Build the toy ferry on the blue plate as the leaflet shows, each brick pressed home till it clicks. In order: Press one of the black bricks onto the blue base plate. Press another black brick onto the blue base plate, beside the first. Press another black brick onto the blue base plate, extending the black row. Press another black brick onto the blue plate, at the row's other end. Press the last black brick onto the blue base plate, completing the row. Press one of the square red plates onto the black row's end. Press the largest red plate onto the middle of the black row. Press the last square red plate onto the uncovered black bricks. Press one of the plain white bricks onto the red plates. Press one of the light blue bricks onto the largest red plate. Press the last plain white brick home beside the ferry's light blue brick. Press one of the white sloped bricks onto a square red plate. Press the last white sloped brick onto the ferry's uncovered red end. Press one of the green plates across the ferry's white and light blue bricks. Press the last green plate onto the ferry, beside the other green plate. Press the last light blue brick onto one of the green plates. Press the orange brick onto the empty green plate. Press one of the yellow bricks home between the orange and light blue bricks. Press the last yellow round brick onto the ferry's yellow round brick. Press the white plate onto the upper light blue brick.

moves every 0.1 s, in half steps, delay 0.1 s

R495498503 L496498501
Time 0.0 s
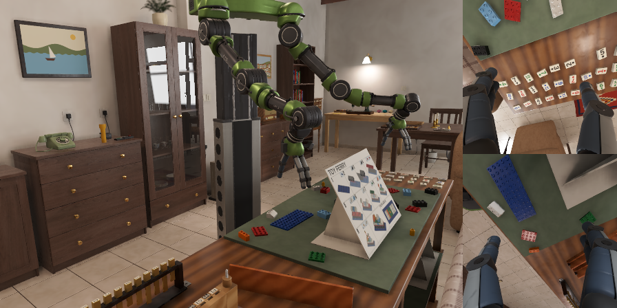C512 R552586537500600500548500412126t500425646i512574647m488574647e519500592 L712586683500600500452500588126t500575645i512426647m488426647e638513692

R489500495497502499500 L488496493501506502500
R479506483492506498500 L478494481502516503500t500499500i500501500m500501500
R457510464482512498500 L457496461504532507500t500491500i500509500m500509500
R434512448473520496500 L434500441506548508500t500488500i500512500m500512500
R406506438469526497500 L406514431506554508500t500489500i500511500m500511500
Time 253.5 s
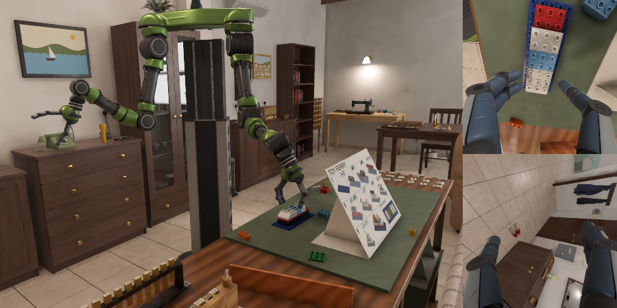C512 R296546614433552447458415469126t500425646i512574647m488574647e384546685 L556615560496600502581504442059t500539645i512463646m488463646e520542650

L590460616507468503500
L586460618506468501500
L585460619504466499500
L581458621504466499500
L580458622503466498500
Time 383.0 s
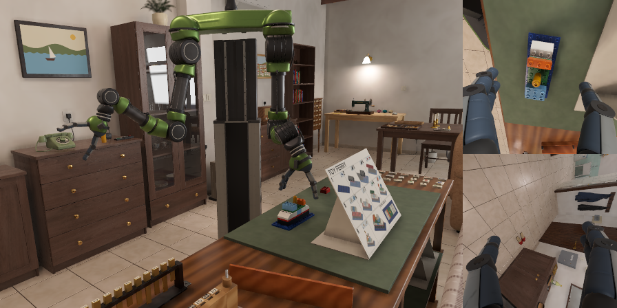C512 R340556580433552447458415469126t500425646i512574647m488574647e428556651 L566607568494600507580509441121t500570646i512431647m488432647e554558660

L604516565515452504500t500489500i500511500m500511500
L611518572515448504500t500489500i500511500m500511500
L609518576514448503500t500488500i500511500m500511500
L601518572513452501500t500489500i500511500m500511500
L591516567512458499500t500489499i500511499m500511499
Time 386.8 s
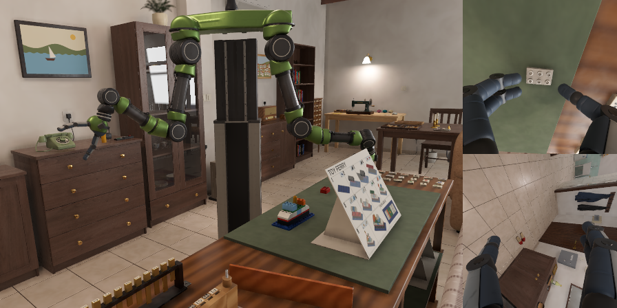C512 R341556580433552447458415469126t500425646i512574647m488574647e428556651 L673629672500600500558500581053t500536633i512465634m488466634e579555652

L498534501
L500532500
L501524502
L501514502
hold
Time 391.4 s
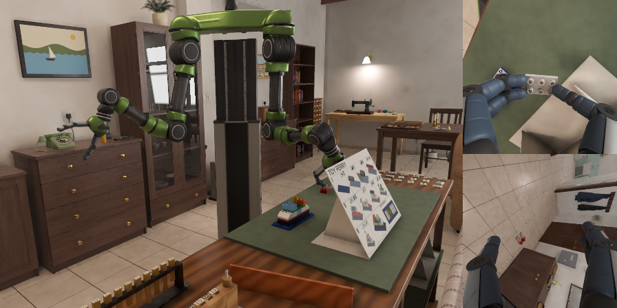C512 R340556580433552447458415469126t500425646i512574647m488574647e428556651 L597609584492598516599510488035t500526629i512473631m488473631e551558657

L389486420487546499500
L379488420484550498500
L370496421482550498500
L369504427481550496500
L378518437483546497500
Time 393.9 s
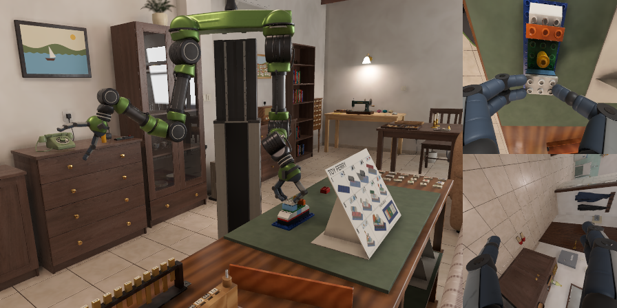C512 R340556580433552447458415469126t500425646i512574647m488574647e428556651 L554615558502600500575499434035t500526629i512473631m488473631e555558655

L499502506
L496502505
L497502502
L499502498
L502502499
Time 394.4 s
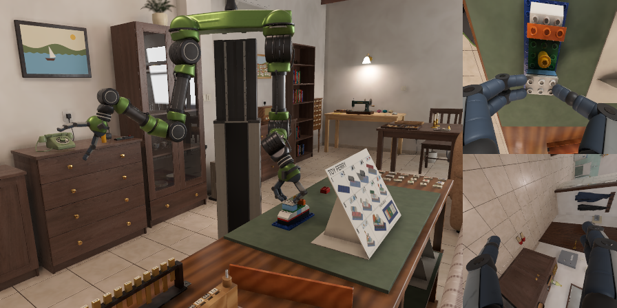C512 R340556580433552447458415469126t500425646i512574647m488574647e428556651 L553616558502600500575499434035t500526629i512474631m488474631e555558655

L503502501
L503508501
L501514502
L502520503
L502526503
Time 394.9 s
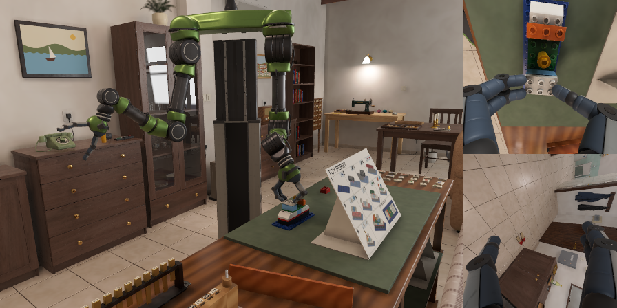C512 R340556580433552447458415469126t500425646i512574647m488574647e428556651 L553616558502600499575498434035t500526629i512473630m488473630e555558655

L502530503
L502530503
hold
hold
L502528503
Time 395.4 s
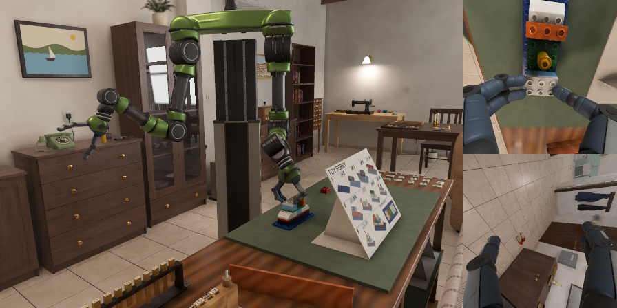C512 R340556581433552447458415469126t500425646i512574647m488574647e428556651 L553617558502600498575497434036t500526627i512473630m488473629e555558655

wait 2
L502512503
L501500502t500497500i500504500m500503500
L501498502t500499500i500501500m500501500
L501498502t500501500i500499500m500499500
Lt500502500i500497500m500497500
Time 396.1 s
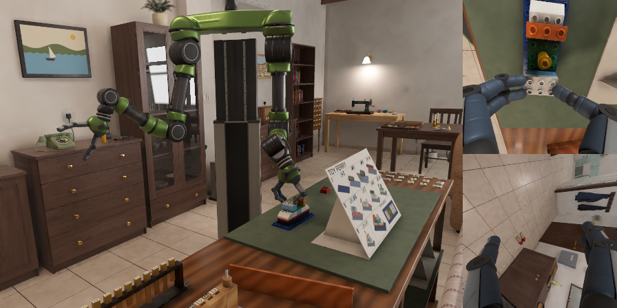C512 R340557580433552447458415469126t500425646i512574647m488574647e428556651 L553617558502600500575499434036t500526628i512473630m488473630e555559655

Lt500504500i500496500m500496500
Lt500505502i500495502m500495502
Lt500506504i500495503m500495503
Lt500506504i500496503m500496503
Lt500504503m500498502
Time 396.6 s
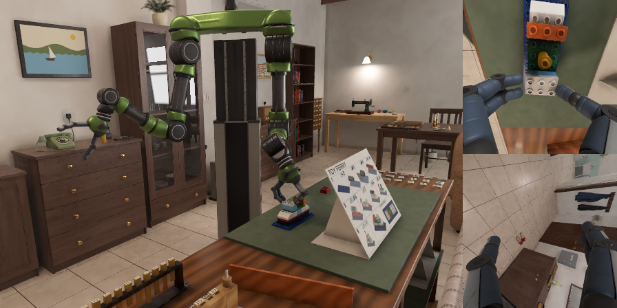C512 R340556580433552447458415469126t500425646i512574647m488574647e428556651 L553617558502600500575499434047t500532630i512467632m488467632e555558655

Li500499501
Lt500501501
hold
L501496502
L503484501
L502470503t500504506i500496506m500496506
L502448511t500513513i500491512m500491512
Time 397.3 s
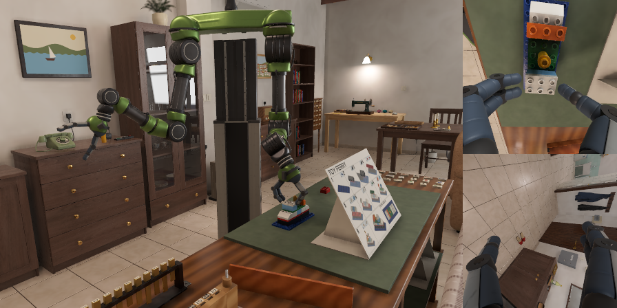C512 R340556580433552447458415469126t500425646i512574647m488574647e428556651 L553615558501600500575499434052t500535633i512466634m488466634e555558655

L502432521i500491511m500491511
L501418540i500493507m500494507
L502414557t500503502i500495503m500495503
L502420564
L501434559
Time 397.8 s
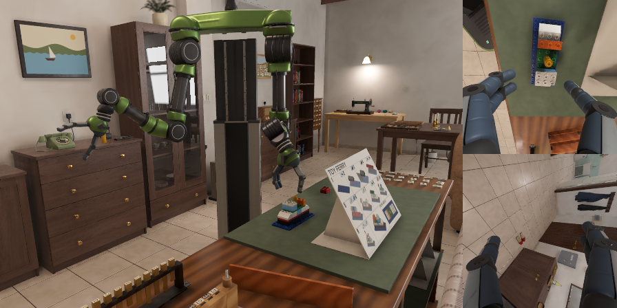C512 R340556580433552447458415469126t500425646i512574647m488574647e428556651 L553598566501600499575498434078t500549646i512453646m488453646e557558662

L502454547
L502470535
L502484521
hold
L502498503
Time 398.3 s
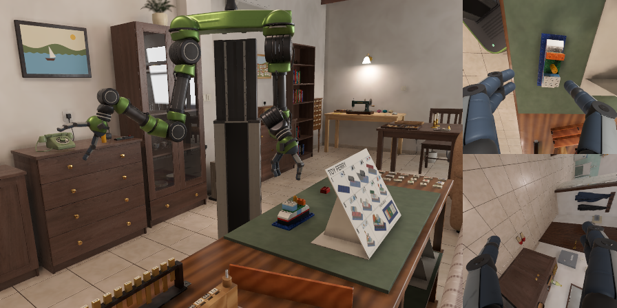C512 R340556580433552447458415469126t500425646i512574647m488574647e428556651 L553592573502600500575499434079t500549646i512452647m488453646e558557667

hold
hold
hold
hold
hold
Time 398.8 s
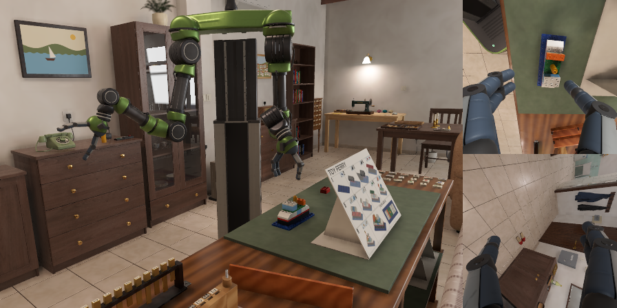C512 R340556580433552447458415469126t500425646i512574647m488574647e428556651 L553592573501600500575499434079t500549646i512452647m488453646e558557667

hold
hold
hold
hold
hold
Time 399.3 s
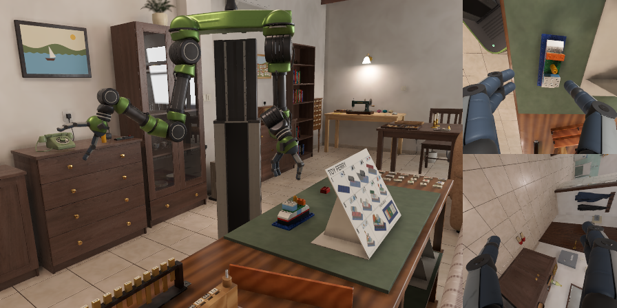C512 R340556580433552447458415469126t500425646i512574647m488574647e428556651 L553592573501600500575499434079t500549646i512452647m488453646e558557667

done
